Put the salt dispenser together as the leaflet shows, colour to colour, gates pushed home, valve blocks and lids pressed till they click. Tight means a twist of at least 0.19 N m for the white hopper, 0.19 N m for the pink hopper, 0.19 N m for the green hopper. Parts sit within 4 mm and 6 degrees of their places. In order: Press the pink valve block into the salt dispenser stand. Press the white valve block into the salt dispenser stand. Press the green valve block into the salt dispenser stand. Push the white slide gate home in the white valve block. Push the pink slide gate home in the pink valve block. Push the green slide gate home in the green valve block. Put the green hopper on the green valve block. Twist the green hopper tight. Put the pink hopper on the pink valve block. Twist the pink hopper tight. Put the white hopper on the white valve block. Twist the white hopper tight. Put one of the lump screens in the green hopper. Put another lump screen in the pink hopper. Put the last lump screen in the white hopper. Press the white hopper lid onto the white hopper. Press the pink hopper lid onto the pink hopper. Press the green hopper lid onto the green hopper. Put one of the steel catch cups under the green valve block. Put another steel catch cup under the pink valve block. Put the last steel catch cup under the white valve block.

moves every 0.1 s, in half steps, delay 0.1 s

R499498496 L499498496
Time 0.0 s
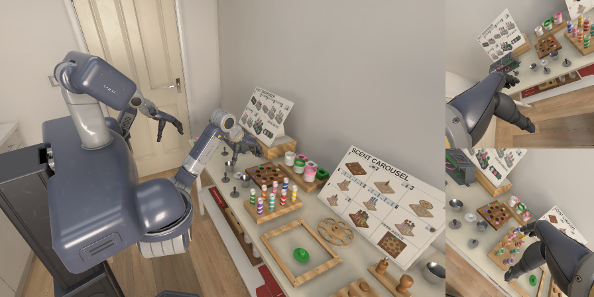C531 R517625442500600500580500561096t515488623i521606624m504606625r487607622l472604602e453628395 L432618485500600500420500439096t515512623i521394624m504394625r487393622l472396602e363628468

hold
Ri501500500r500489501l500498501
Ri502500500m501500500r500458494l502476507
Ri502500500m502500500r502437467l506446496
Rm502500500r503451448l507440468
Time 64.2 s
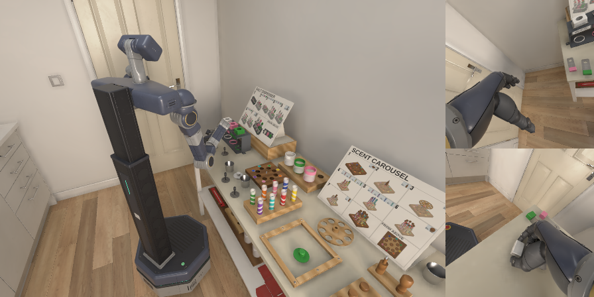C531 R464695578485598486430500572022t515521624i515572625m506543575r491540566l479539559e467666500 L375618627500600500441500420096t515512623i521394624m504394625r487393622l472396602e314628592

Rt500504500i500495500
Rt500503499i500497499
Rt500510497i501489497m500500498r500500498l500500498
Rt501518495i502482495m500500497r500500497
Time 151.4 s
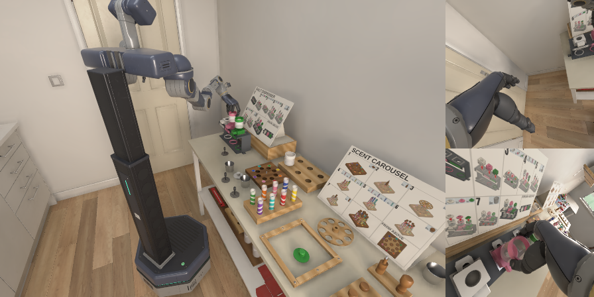C531 R510642607501600498576498435050t514514624i524578625m506580626r490543556l478542551e466596551 L375583628500600500441500420096t515512623i521394624m504394625r487393622l472396602e314593592

hold
hold
R499502494498496499500t502518497i499491499m500490498
R499502494498492500500t500507500i500496500m500496500
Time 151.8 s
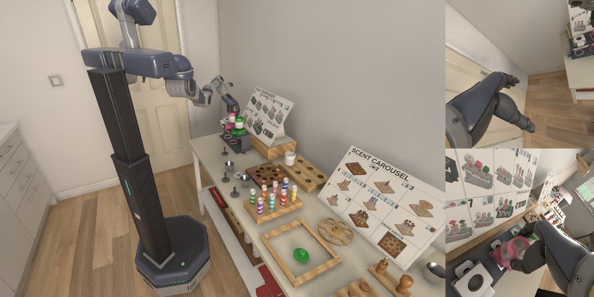C531 R510642607501600499574499433050t514514624i524578625m506580626r490543556l478542551e466596551 L375583627500600500441500420096t515512623i521394624m504394625r487393622l472396602e314593592

R499502494500492500500t499499500i500501500m500501500
R499502496500488500500t499498500i500502500m500502500
R499502496500466500500t499497500i500503500m500503500
R499500496500444500500t499497500i500504500m500504500
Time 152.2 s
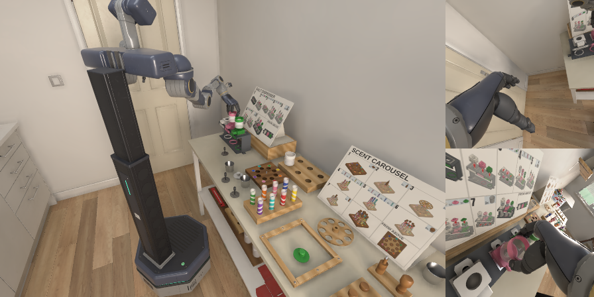C531 R510643607500600498580499440055t515511624i524581626m506582626r490543556l478542551e465602547 L375583628500600500441500420096t515512623i521394624m504394625r487393622l472396602e314593592

R499498496498420500500t500496500i500504500r500499502l500500502
R501498498499402502500t500498500m500502499r500498506l501498505
R501498496500396502500r500499504l500499503
R501498496500396502500r500497504l501498505
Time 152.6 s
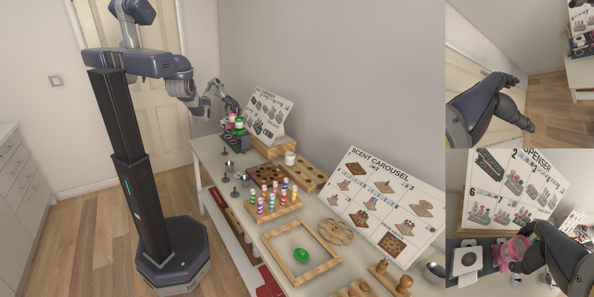C531 R510643607500600498600500500062t514508624i524585626m506585626r490541560l478540555e465618532 L375583627500600500441500420096t515512623i521394624m504394625r487393622l472396602e314593592

R501498498500396502500t501500500r500498504
R501498498500396502500
R501498498500396502500l500500502
R501498498499396502500r500500502
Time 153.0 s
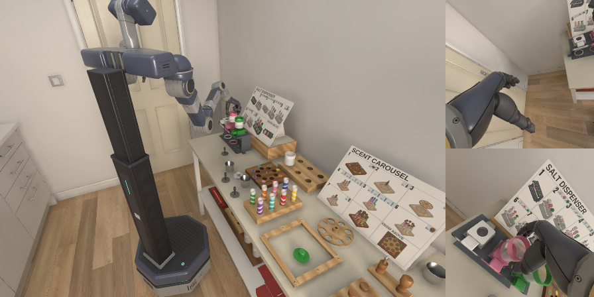C531 R510642606501600498569501572062t515508624i524585626m506585625r490539564l479539558e469624521 L375583627500600500441500420096t515512623i521394624m504394625r487393622l472396602e314593592

R501498498499396502500
R501500498501394504500r500501501
R501498498501394504500
R501498498499396504500
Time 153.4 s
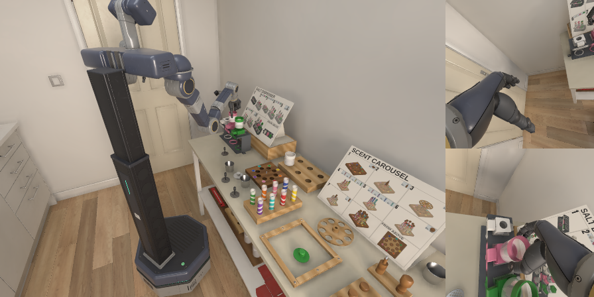C531 R510642606502600498496502600062t515508624i524585626m506585625r490540566l479539560e479620522 L375583628500600500441500420096t515512623i521394624m504394625r487393622l472396602e314593592

R501498498499396504500
R501496496499398504500
R501496496501412504500
R501496496500434502500
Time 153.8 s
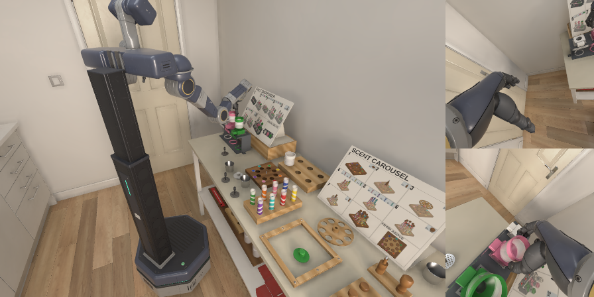C531 R510642607501600498427502569062t515508624i524585626m506585625r490540566l479539560e491604532 L375583628500600500441500420096t515512623i521394624m504394625r487393622l472396602e314593592

R499496496500464500500
R499496496500488500500
hold
hold
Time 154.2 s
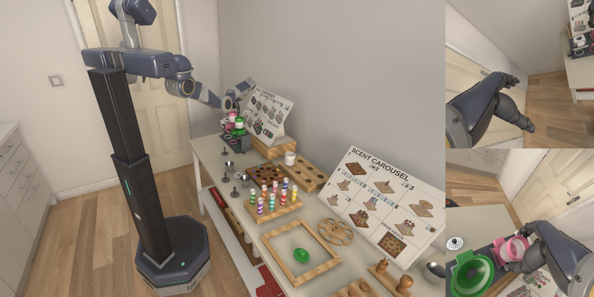C531 R510642607501600498413502550062t515508624i524585626m506585625r490540566l479539560e493599535 L375583628500600500441500420096t515512623i521394624m504394625r487393622l472396602e314593592

R501500496500504500500t500504500i500496500m500496500
R501500498500508500500t500505500m500495500
R501500498500508500500t500505500i500496500m500495500
R499498496500508500500t500504500i500495500m500495500
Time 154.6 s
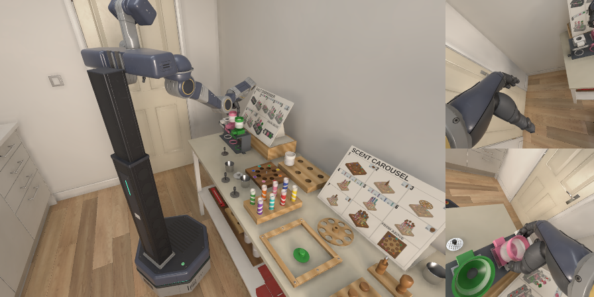C531 R511642607501600498415502553055t515511624i524582626m506582625r490540566l479539560e493600534 L375583628500600500441500420096t515512623i521394624m504394625r487393622l472396602e314593592

R499498496500510500500t500499500i499499500m500499500
R501500496502516500500t501507499i499497499m500497499l500500499
R501500496502534500500t502517498i499494499m500493498r500500497l501500497
R499500496500554500500t502523497i499490499m500490498
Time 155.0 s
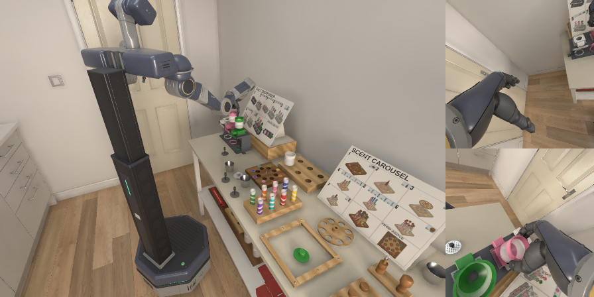C531 R510642607501600498422502562053t515513624i524581625m506580625r490540566l478539559e491605531 L375583628500600500441500420096t515512623i521394624m504394625r487393622l472396602e314593592

R499500496500578498500t502521497r500500497l501501497
R500500498501596498500t502522497i499488499m500488498r500500497l501500498
R498500499501602498500l500500498
R498500499501602498500t503522496r500500497l500500498
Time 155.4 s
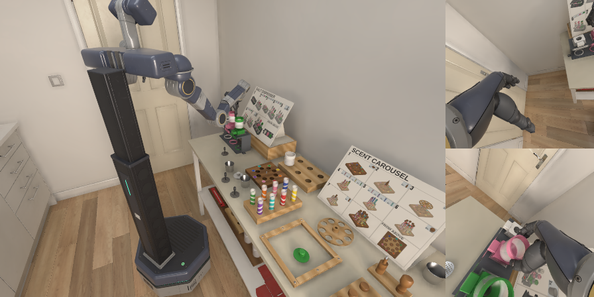C531 R511642606501600498473502596051t515514624i524580625m507579625r490540561l479540555e480619522 L375583627500600500441500420096t515512623i521394624m504394625r487393622l472396602e314593592

R500500498501602498500l500500498
R500500498500604498500r500501497l500501498
R498500499500604498500
R498500499500602498500
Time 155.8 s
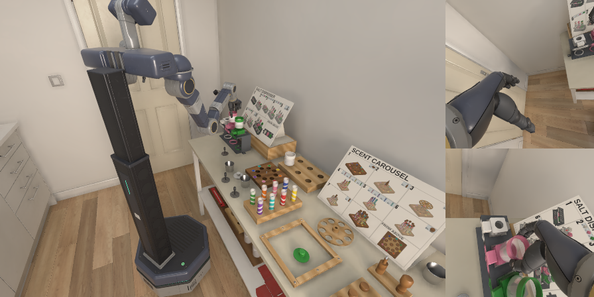C531 R511642606500600498550502587051t515514624i524580625m507579625r490541558l479540553e470624520 L375583627500600500441500420096t515512623i521394624m504394625r487393622l472396602e314593592

R498500500500602498500m499489497r500501499l500501499
R500500500499604496500
R500500500499604496500
R500500500499604496500t503523496r499501499l500501499
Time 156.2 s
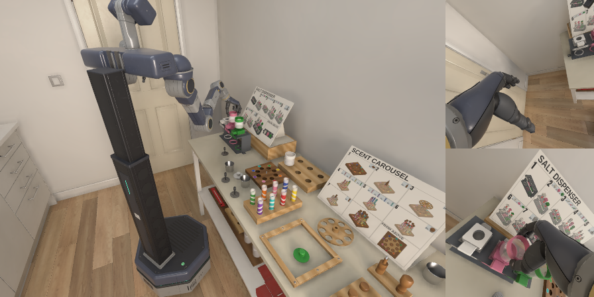C531 R510642606500600498597500526051t515513624i524579625m506579625r490542557l478541552e466619531 L375583627500600500441500420096t515512623i521394624m504394625r487393622l472396602e314593592

R502500500499604496500
R502498500500602498500
R501498498500586498500
R501498498500566498500
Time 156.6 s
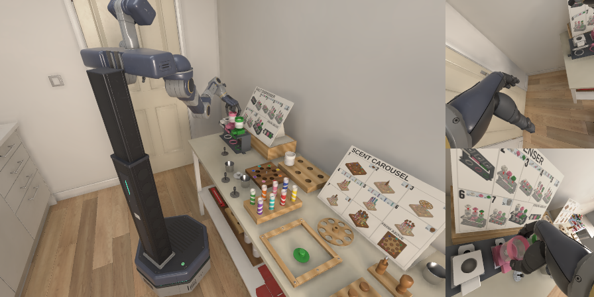C531 R510643606500600499587499452051t513513624i524579626m506579625r490542556l478542551e465602547 L375583627500600500441500419096t515512623i521394624m504394625r487393622l472396602e314593592

R501498498498538499500t506523496r500501499
hold
hold
hold
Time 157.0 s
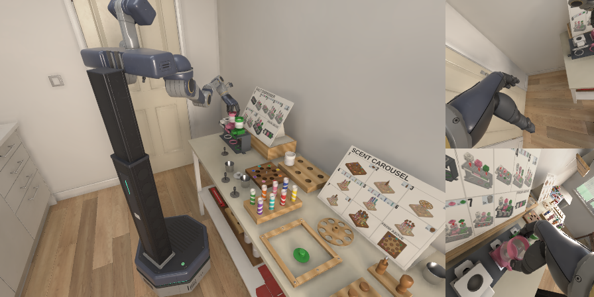C531 R510643606500600498574499432051t513514624i524579626m506579625r490543556l478542551e466596551 L375583627500600500441500420096t515512623i521394624m504394625r487393622l472396602e314593592

R501498498500496500500t503512499i500495499m500494499
R501498498500492500500t499500500i500499500m500499500
R501498498498492499500t499498500i500501500m500502500
R500498498498488499500t500498500i500503500m500503500
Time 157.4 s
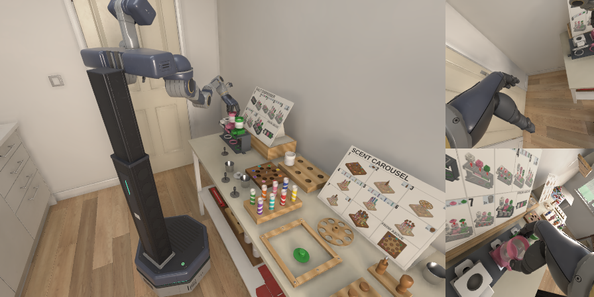C531 R510642606501600499576499435053t513512624i524580626m505580626r490543556l478542551e466597550 L375583627500600500441500420096t515512623i521394624m504394625r487393622l472396602e314593592

R499500496498468500500t501497500i500504500m500504500
R499500496499444502500t501496500i500505500m500504500r500499502l500499501
R499498496499420502500t501498500i500503500r500496503l501498505
R499498494499404502500t501499500m501502500r500498506l500499503
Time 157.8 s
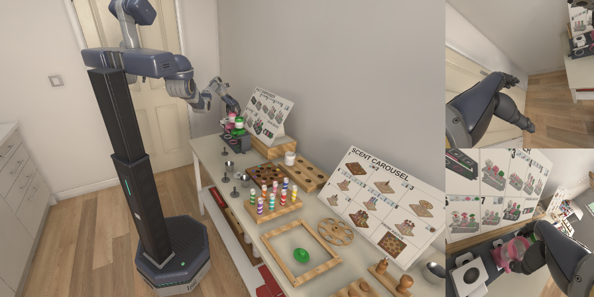C531 R511643607501600498592499462061t513508624i524585626m505584625r490542557l478542552e465610541 L375583628500600500441500420096t515512623i521394624m504394625r487393622l472396602e314593592

R499500494499396502500t501500500r500499504l501498505
R499498496500394502500r500500503l500500503
R501498498500396502500r500500502
R501498498500396502500r500500502l500500502
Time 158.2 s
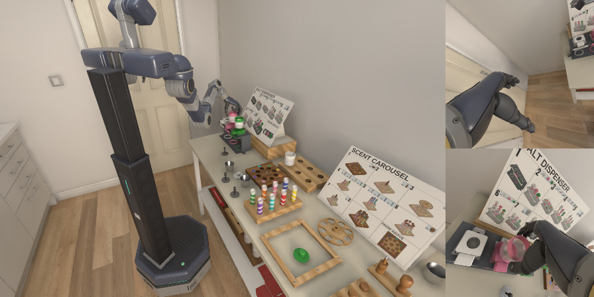C531 R510643606500600498592500539063t514508624i524585626m506586625r490540562l478540557e467622525 L375583627500600500441500420096t515512623i521394624m504394625r487393622l472396602e314593592

R501498498500396502500r500500502
R501498498500396502500r500500502
R501500498499396502500r500500502l501500501
R501500498499394504500
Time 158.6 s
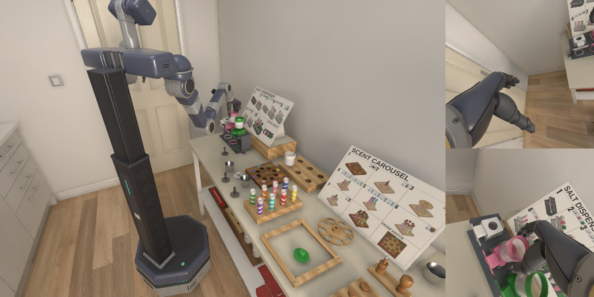C531 R510642606502600497536502593063t514508624i524585626m506586625r490540565l478540559e473623520 L375583627500600500441500420096t515512623i521394624m504394625r487393622l472396602e314593592

R501498498499394504500l501499501
R501498498501396504500
R501496498501396504500
R501496498499398504500
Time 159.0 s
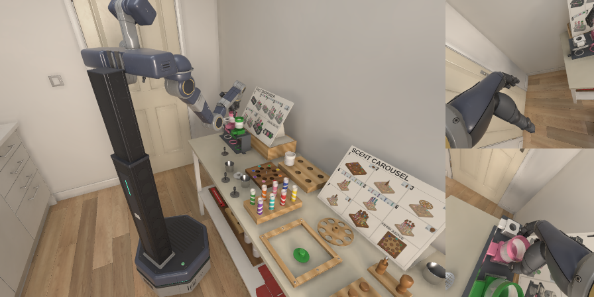C531 R510643607502600498458503591063t514508624i524585626m506586625r490540566l479539560e486613526 L375583628500600500441500420096t515512623i521394624m504394625r487393622l472396602e314593592

R501496496499412504500
R501496496500434502500
R499496496500464502500
R499496496500488502500
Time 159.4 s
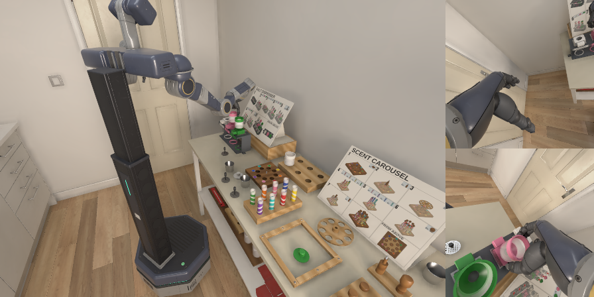C531 R511642607501600498414502552063t514508624i524585626m506586625r490540566l479539560e493599535 L375583628500600500441500420096t515512623i521394624m504394625r487393622l472396602e314593592

R499498494500498500500
hold
hold
R501500498
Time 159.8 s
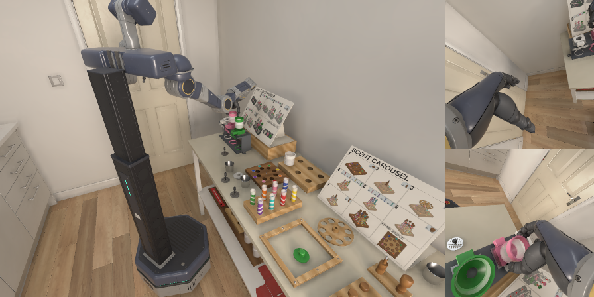C531 R510642606501600498413501550063t514508624i524585626m506586625r490540566l479539560e493599535 L375583627500600500441500420096t515512623i521394624m504394625r487393622l472396602e314593592

hold
R500498498500502500500t501506500i500495500m500495500
R499498496500504500500
R499498496500508500500i500495500m500495500
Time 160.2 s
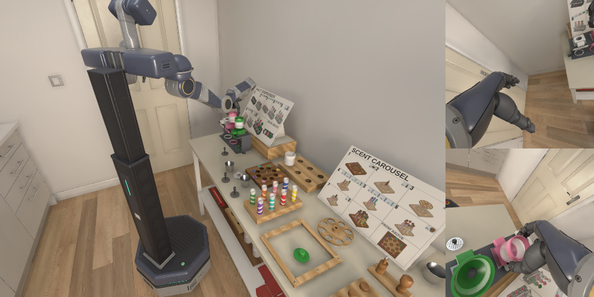C531 R510642607501600498414502551055t515512624i524582626m506582625r490540566l479539560e493599535 L375583628500600500441500420096t515512623i521394624m504394625r487393622l472396602e314593592

R501500496500508500500t500499500i500495500m500495500
R501500496500508500500t500499500i500500499m500495500
R501500496502512500500t501508500i499497500m500497499l500500499
R501500496501524498500t502517498i499494499m500494498r500500497l500500498
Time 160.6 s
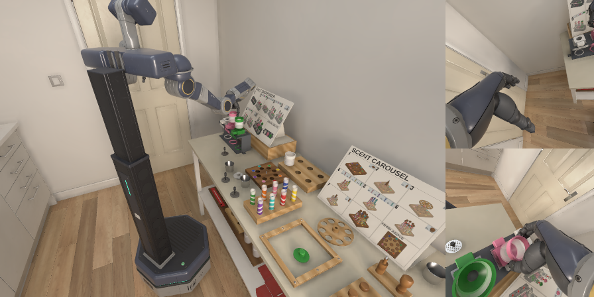C531 R510642607501600498418502557054t515512624i524581625m507580626r490540566l479539560e492602533 L375583628500600500441500420096t515512623i521394624m504394625r487393622l472396602e314593592

R501500496500544498500t502523497i499489499m499490497l501500497
R501500498500568500500r500500497
R500500498501588498500t501522496i499487498m500488497r500500497l501500497
R500500498501598498500r500500497
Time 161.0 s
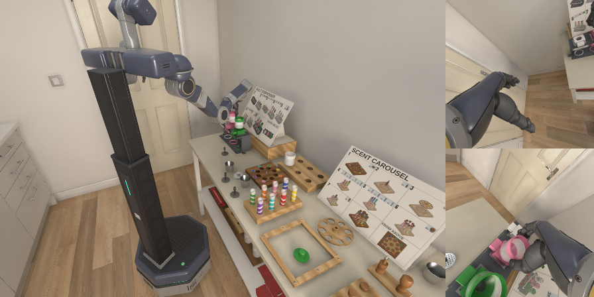C531 R510643606501600498455503589051t515514624i524580625m506579625r490540562l479539556e485614525 L375583627500600500441500420096t515512623i521394624m504394625r487393622l472396602e314593592

R500500498501602498500i499488499r500500497l500500498
R500500498501604498500r500501497l500500498
R500500498501604498500
R500500498500604498500m499488498r500501498l500501498
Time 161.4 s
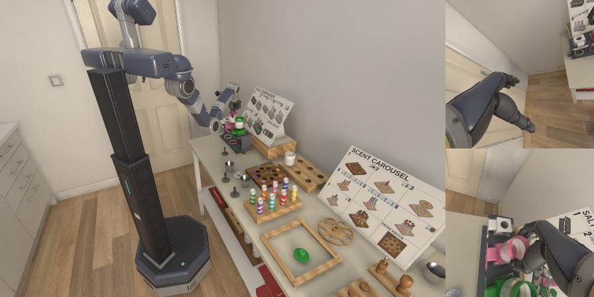C531 R510643606501600498532502595051t514514624i525579625m507579625r490540558l479539553e473623519 L375583627500600500441500420096t515512623i521394624m504394625r487393622l472396602e314593592

R500500498500602498500
R500500498501602498500
R501500498501604498500t503522496r499501499l500501499
R501500498500604498500
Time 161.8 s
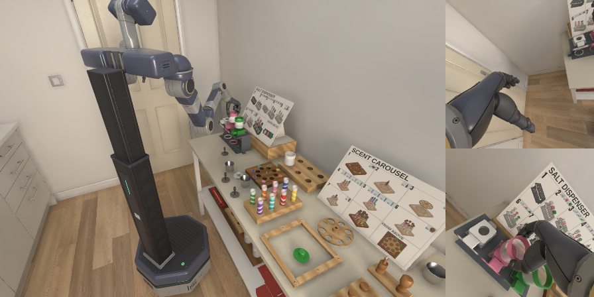C531 R510643606500600499589500545050t514513624i524579625m506579626r490541557l479540552e467622525 L375583628500600500441500420096t515512623i521394624m504394625r487393622l472396602e314593592

R501500498500604498500
R501500498500604498500m500489497r500502499l500501499
R501500498500604498500
R500498498498596499500
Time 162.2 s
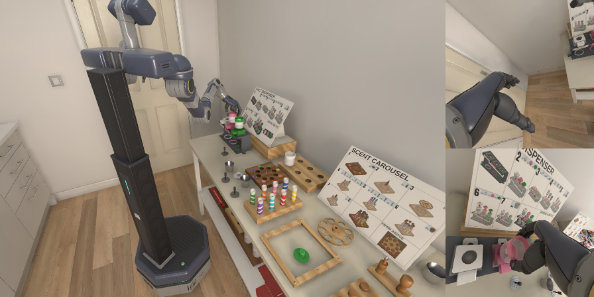C531 R511643607501600499595499468050t513513624i524578625m506579625r490543556l478542551e465609541 L375583627500600500441500420096t515512623i521394624m504394625r487393622l472396602e314593592

R500498498498578499500
R499498496500552498500
R499498496500524500500
Rt506523497i498489498
